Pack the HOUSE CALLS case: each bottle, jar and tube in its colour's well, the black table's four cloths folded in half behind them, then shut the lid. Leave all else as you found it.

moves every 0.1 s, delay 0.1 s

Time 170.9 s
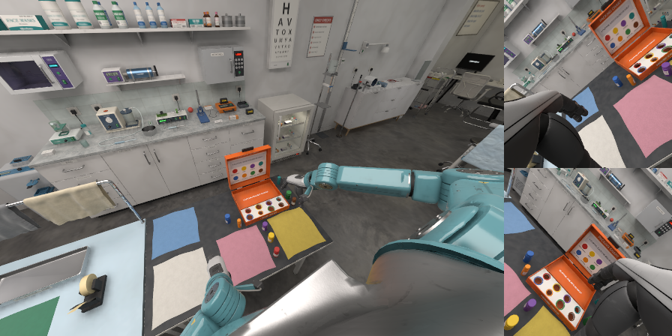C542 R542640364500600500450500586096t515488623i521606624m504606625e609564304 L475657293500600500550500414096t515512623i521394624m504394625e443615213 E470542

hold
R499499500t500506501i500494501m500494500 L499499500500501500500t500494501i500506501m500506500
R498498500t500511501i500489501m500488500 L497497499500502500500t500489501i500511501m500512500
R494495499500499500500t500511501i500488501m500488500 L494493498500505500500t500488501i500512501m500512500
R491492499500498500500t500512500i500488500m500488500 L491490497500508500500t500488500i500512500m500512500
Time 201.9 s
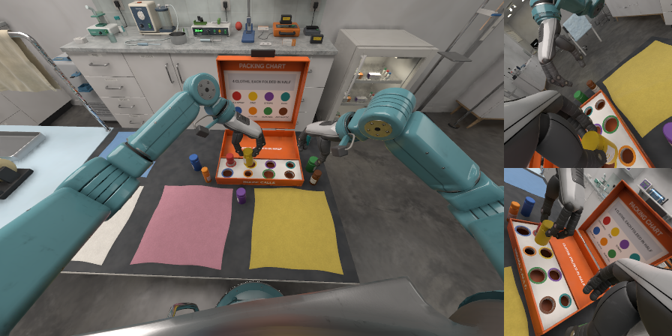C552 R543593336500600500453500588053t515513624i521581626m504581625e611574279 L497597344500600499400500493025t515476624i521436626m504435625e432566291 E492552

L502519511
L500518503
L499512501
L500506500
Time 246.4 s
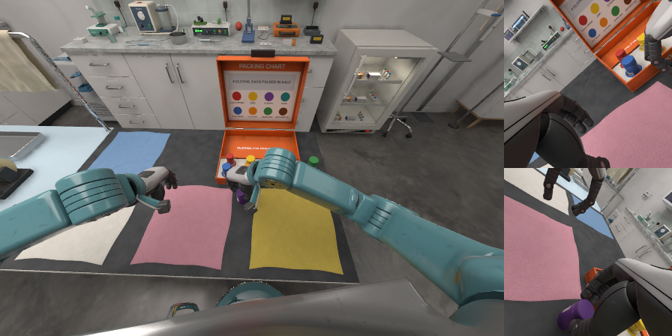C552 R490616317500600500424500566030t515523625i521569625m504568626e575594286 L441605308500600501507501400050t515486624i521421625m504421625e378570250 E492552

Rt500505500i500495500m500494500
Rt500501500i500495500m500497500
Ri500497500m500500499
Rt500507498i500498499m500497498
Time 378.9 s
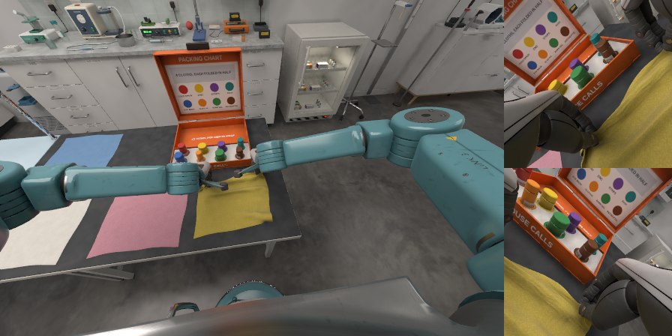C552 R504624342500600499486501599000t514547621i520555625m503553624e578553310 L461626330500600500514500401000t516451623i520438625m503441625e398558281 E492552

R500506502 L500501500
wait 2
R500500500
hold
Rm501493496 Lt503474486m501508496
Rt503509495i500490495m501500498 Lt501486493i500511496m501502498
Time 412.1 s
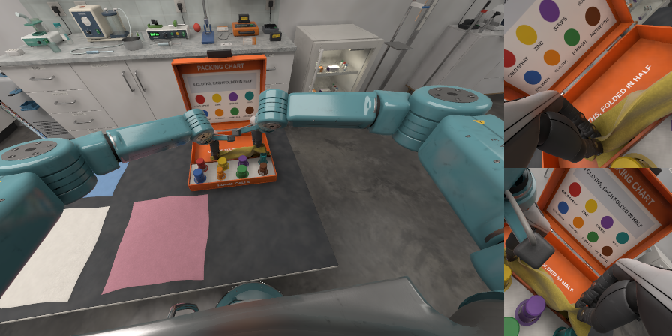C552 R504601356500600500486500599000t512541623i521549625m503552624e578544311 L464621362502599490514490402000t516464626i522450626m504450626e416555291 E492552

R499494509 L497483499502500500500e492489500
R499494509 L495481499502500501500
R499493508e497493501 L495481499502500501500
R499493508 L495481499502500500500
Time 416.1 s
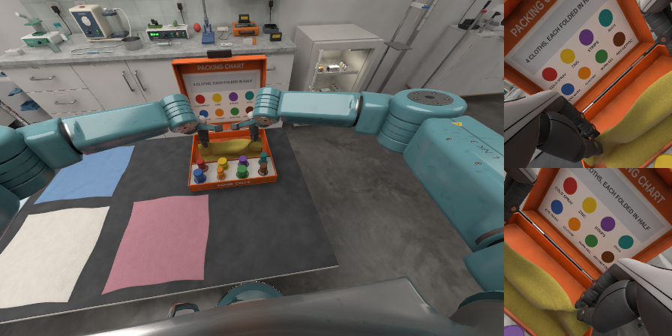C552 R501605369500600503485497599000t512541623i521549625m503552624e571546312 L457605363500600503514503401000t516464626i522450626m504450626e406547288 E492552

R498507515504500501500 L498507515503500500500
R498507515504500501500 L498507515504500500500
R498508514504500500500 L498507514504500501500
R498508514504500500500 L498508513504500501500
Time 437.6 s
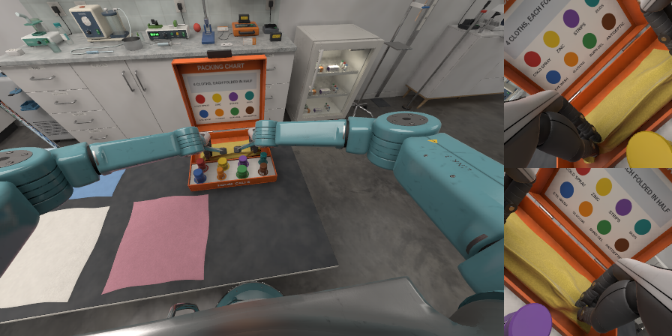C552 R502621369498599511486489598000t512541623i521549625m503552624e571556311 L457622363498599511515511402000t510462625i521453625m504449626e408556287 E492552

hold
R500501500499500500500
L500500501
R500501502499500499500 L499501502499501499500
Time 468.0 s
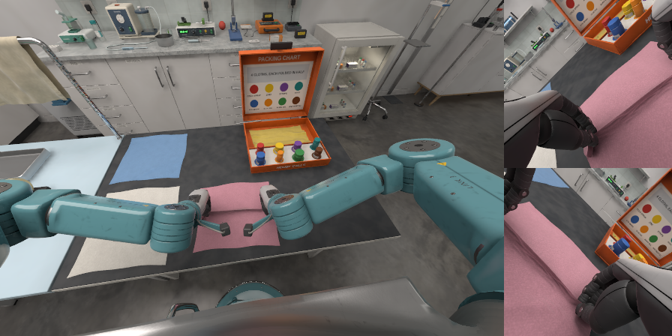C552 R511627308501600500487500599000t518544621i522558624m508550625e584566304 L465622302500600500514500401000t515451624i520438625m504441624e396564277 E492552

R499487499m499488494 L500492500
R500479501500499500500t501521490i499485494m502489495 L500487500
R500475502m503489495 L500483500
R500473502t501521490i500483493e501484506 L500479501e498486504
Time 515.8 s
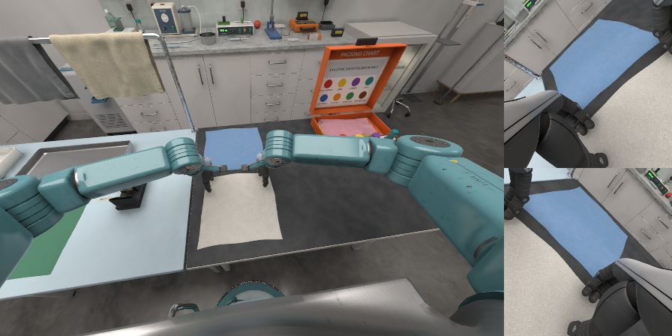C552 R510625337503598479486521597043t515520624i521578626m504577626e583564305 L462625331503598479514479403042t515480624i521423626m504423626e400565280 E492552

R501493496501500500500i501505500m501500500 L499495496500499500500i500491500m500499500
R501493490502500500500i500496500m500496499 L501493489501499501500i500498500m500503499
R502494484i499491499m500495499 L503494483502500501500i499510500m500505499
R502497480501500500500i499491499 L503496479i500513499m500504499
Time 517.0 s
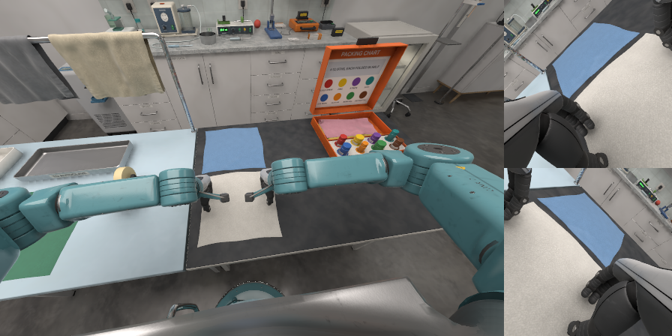C552 R512623318502599486485514598039t515520625i521574625m504574625e588567302 L464624312502599486515485402039t515480624i521426625m504426625e396568275 E492552

R500508498 L500508498
R500506500 L500506500
R500504500
L500504499
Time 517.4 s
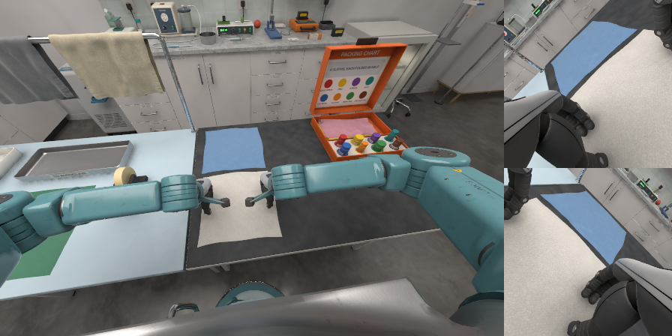C552 R512626317502599486485514598038t515520625i521573625m504574625e588568301 L464626311502599486515486402038t515480624i521427625m504427625e396569274 E492552

Ri500501500 Lm500499500
Li500499501
Ri500502500 Lm500498501
Rm500501500 L500503499
Ri500502501 Li500498501
hold
Ri500502501
L500503500
hold
Ri500503500 Li500498500m501498500
hold
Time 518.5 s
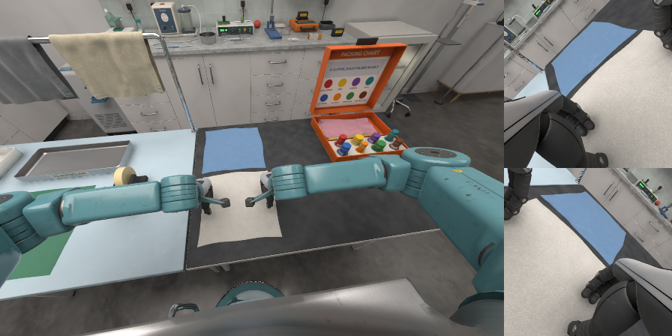C552 R512626317502599487485513598039t515520625i521573625m504574625e588568301 L464626311502599486515486402039t515480624i521427625m505426625e396569274 E492552

hold
R501503499i501503501 L500503499
R501503498 L500503498
R501503497 L500503497m499499501
R501503496 L501503496i501498500
R501503494 L501503494
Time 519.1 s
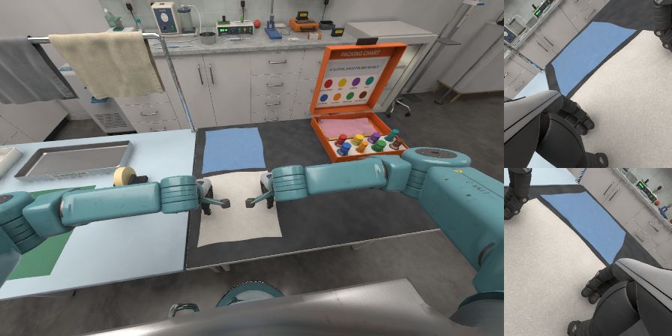C552 R512626316502599487486513598040t515520625i521575626m504574625e589568301 L464626311502599486515486402040t515480624i521425626m504424626e396569274 E492552

R501503492 L501503492m500501500
R501503491i500499500 L501503490i500501500m500503500
R501503491i500497500 L501503490i499502500m500505500
R501502491i500494500 L501502491m500506500
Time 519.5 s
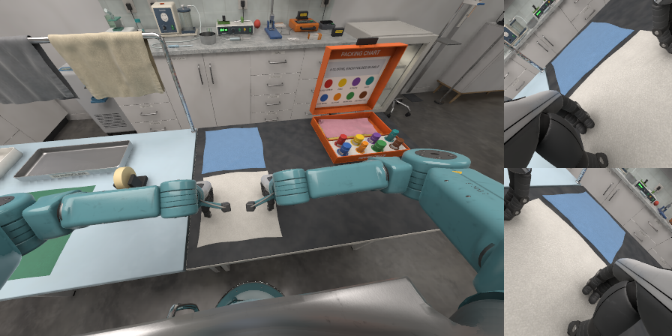C552 R513625314502599487486513598042t515520625i522580626m504574625e589569300 L465625308502599487515487402042t515480624i522425625m504422626e396570273 E492552

R501502492i500492499 L501502493m500506499
R501502494498500500500i499492499 L500503495m500505499
R501502496i499493499 L500502496m500504499
Ri499495499 L500502497m500502500
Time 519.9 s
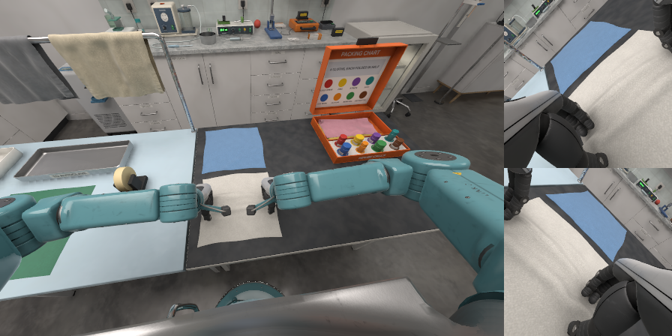C552 R513626312502599486486514598039t515520625i521575625m504574625e589570300 L465625306502599486515486402039t515480624i521425626m504428625e396570273 E492552

Ri500496499 Lm500499500
Li500503499m500497500
Ri500501500m500499500 L500502499499501500500
R500501500i500503501 Li500504499
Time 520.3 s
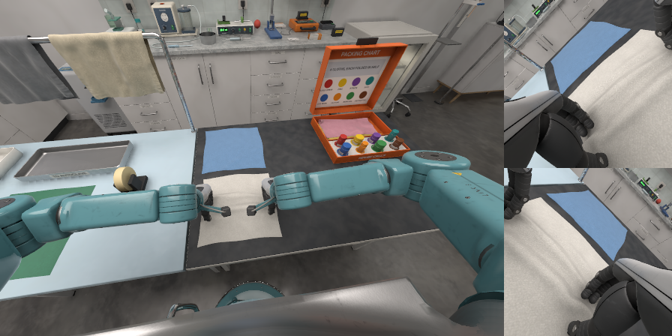C552 R513626311502599486486515598038t515520625i521570625m504575625e589570300 L465626306502599486515486402039t515480624i521425625m504427625e396571273 E492552

Li500503500
hold
R500500500i500502500 L500500499i501503501
R500499500501500500500 L500499499500500500500
R500496501502500500500m500499501 L501497500501500500500
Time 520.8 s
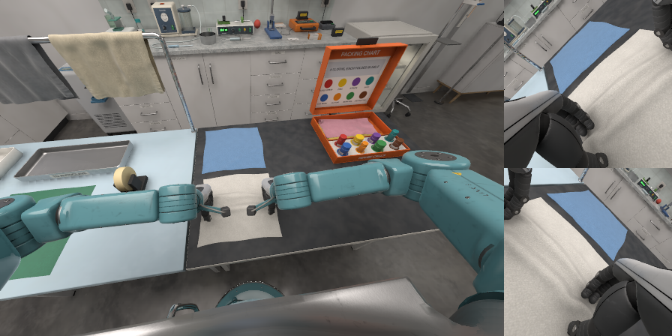C552 R513626311502599485486515598038t515520625i521572625m504574625e589570300 L465626306502599486514486402039t515480624i521426625m504426625e396571273 E492552

R499494501503500500500 L501495502503500500500i500501499
R498493504504500501500 L500493505504500500500i499498499
R498494506505500501500m500500499 L499494507505500501500i499498500
R499497509505500501500 L499497510505500501500
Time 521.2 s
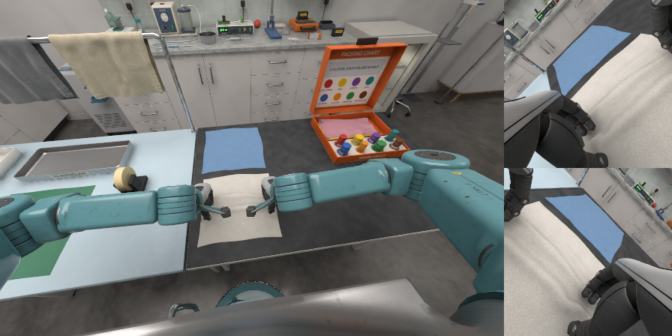C552 R513624312502599490485511598039t515520625i521574625m504573626e589569300 L465624307502599489514489402038t515480624i521428625m504426625e396570273 E492552

R498500511505500501500 L499500512505500501500i500499500
R498503510504500500500 L499503511504500500500
R498505507504500500500 L499505508504500500500
R500506504 L499506504
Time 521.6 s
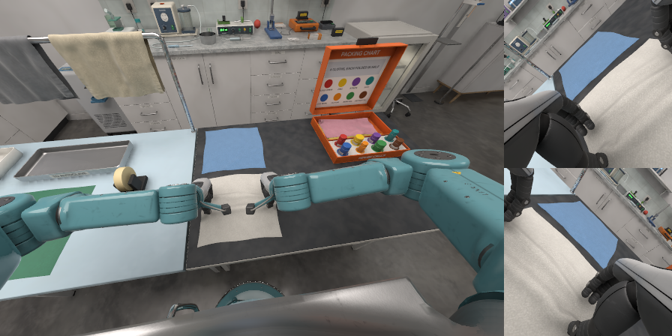C552 R512623316501600496485504599039t515520625i521574625m504573625e589569300 L465623311501600496514496401039t515480624i521426625m504426625e396570273 E492552

R500507502 L500507501
R500506501 L500506500
R500504500 L500504500
L500502500
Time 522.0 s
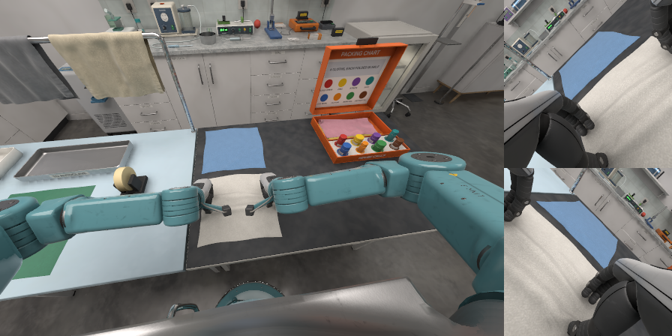C552 R512626318501600499486501599039t515520625i521574625m504574625e588571299 L465626312501600498514498401039t515480624i521426625m504426625e396571273 E492552

R500501500
hold
hold
hold
R500502500 L500502500
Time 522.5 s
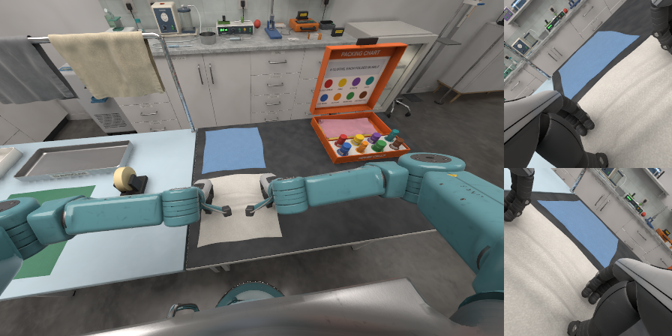C552 R512626318501600499486501599039t515520625i521574625m504574625e588571299 L465626312501600498514498401039t515480624i521426625m504426625e396572272 E492552

R500504500 L500504500
R500505500 L500505500m500500501
Rm500501501 L500506500500500500500
R501505499
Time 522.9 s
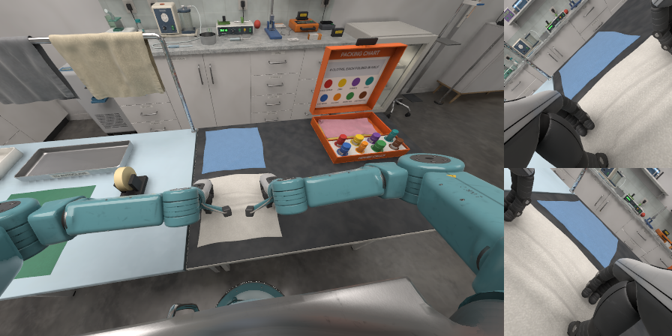C552 R512627318500600499486501599039t515520624i521574625m504573625e588571300 L464627313501600499515499401038t515480624i521427625m504427625e396572273 E492552

L500505499i500499501
Ri501500501 Li500498501
Lm501498502
hold
Li501497501
Lm501497502
Rt499500500m500502501
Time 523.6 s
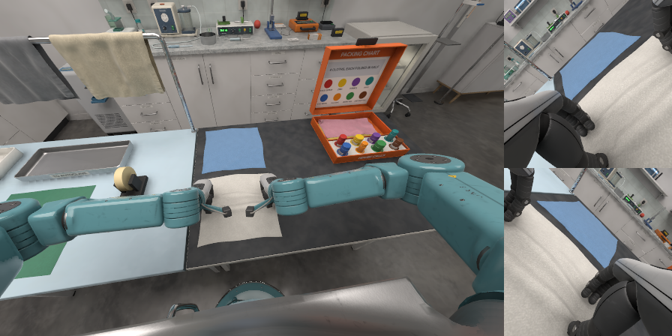C552 R512627318500600500486500599039t515520624i521574626m504573625e588571299 L464627313500600500515500401038t515480624i521427626m504427625e396572273 E492552

hold
R500505500499500500500 Li500496500m500497501
Ri501501500 L500505499499500500500
Lm500496501
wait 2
R501506499500500500500t500504500i500496500m500497500 Lt500497500i500503500m500503500
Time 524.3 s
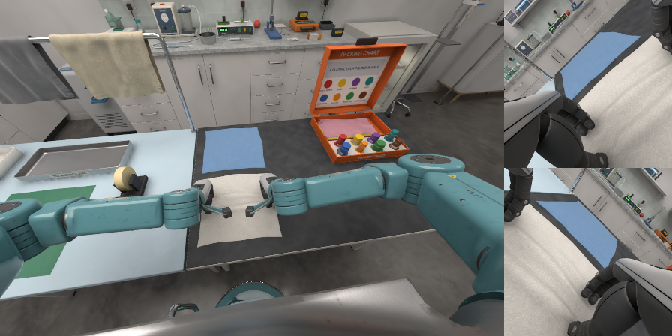C552 R512627318500600500486500599039t515520624i521573626m504573625e588572299 L464627313500600501515501401039t515480624i521426625m504426625e396572273 E492552

R501505498t500505500i500494500m500495500 L501505498t500496500i500505500m500504500
R501505496 L501505497499500500500m500505500
R501505496t500506500i500494500m500499500 L501506495t500496500i500505500
R501506495t500506500i500494500 L501506494t500496500i500506500m499500500
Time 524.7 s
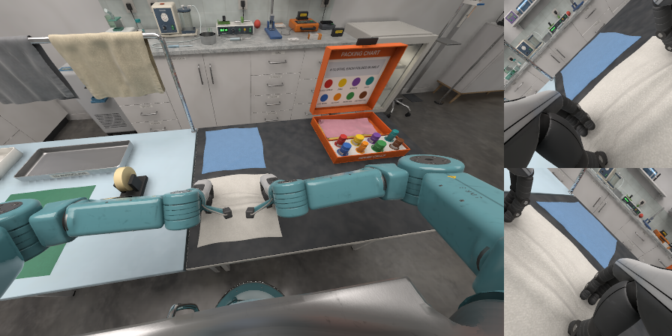C552 R512626317500600501486499599034t515521625i521569626m504573626e589572299 L465627313500600501515501401035t515478624i521428626m504427625e396572272 E492552

R501506494t500506500i500493500 L501506493t500496500i500507500m500501500
R501506494t500507499i500497499 L501506493499500500500t500496500i500503499m500501499
R501506494t500507500 L501506493t500496500m500501500
R502506493499499499500t500506500 L501506493t500496500
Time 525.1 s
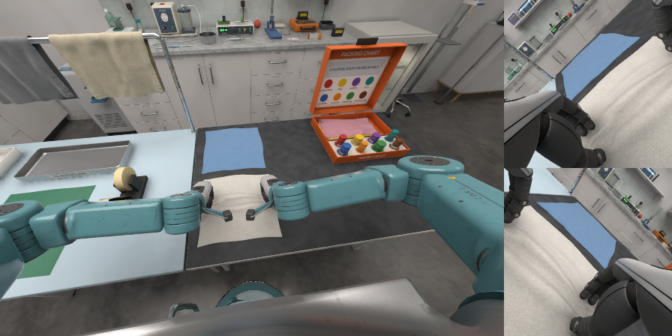C552 R512626316499600501486499599030t515526625i521571627m504572626e589572299 L465626311500600502515502401031t515473624i521427626m504427625e396573272 E492552

R502506493t500505500 L500506493499501500500i500503499
R502506494500500499500t500505500i500498500 L500506494t500498501m500501500
R501506495t500504500 L500506494499500500500m500501500
R501506495500500500500t500504500 L501506493499500500500t500499501i500499501m500501500
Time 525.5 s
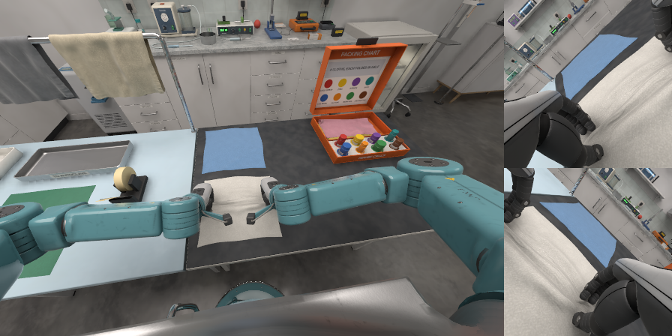C552 R512627314500600502486498599021t515534624i522567626m504573626e589573298 L465627310500600503514503401025t515467624i521431625m504423626e396574271 E492552

R502505495501500500500t500503500 L501506493500500500500t500498500
R502505495501500500500t501503500 L500506493m500501499
R502506496t500502500 L500506494t500499501
R502506496t500502501 L500506494499500501500i500501499m500501499
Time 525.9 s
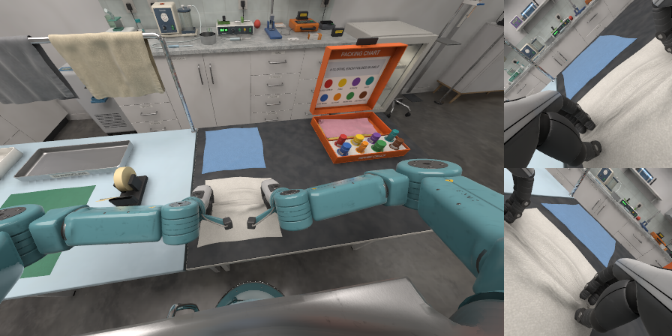C552 R512627313499600504486496599016t515539624i522569626m504572626e589574298 L465627308500600505515505401022t515461623i522427626m504421625e396574271 E492552

R501505496500500499500 L500506495t500501501
Rt500502501 Lt500500501
R501506499t500504500 L500506498i499501499
Li499501500
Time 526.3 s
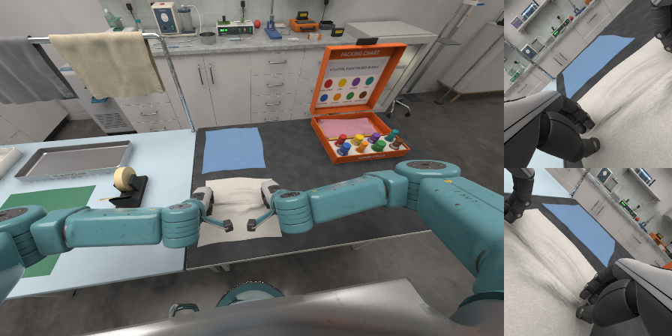C552 R512627312499600504486496599012t515543624i522569626m504572626e589574298 L465627307500600505515505401018t516457623i522426625m504422625e396575271 E492552

L500506499499500500500t500501501i499500500
Rt501503500 Lt500501501
hold
Rt501505497i499492498m500497499 L499506500t500499501i501500500
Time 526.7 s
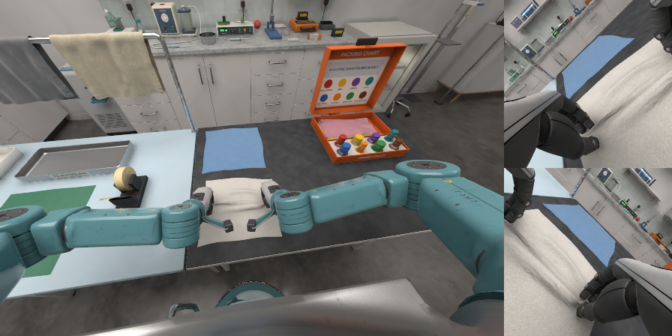C552 R512627312499600504486496599010t515545625i522568626m504572626e589574298 L466627307500600505515505401017t515455623i521425625m504421625e396575271 E492552

Rt502519492i499482495m500490498 Lt500499501
Rt504529485i499477492m500487496 Lt500499501
R501505502t504530486i499480493
hold
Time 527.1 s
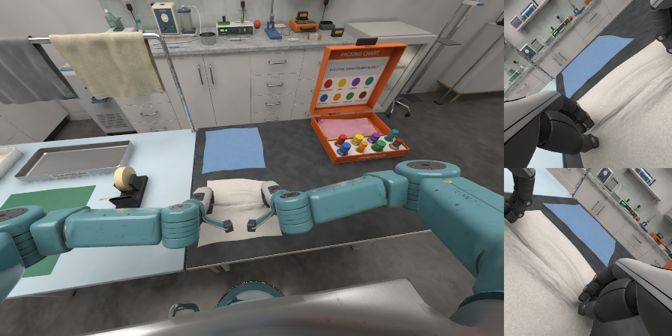C552 R512627312499600504486496599000t514549623i522562625m504564624e589574298 L466627307500600504514504401016t515454624i522424625m504421625e396575271 E492552

Rt504527486 Lt501498498i499505499m500502500
Rt504528486i498479492m501493498 Lt502486493i499512498m501506499
Lt504476486i499519495m501509498
Lt504474486i500517496m500509498
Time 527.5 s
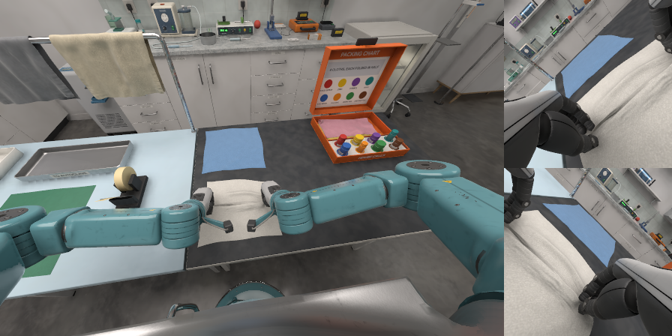C552 R512627312499600504486496599000t514550624i521562625m504564624e589574298 L466627307500600504514504401006t515449622i521432624m504425624e396575271 E492552

Rt505528485i499478491m500492497 Lt503480489m500506499
hold
Li499515496m500502500
Rt504528485 Lt502481490m500503499
